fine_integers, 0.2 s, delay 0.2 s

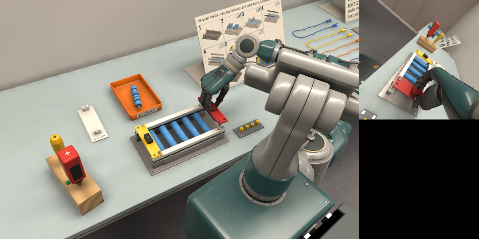R 419 -264 120, 0 0 -100, 16 99 0, 13, tips 15 32 124, 24 60 125, 6 60 126, -10 42 56, -22 42 51. Base. Camera -61 294 865, 50 -43 -75, -61 -79 6
41850,-26448,12000,2498,31312,33,1318,1511,3201,12444,2380,6021,12508,649,6016,12574,-977,4241,5596,-2202,4167,5078,0,0,0

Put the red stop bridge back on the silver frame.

41809,-26454,11931,2211,31119,-9,52,1625,4651,11925,2265,5324,12272,557,5227,12170,-985,4258,5574,-2170,4169,5074,2,-3,4
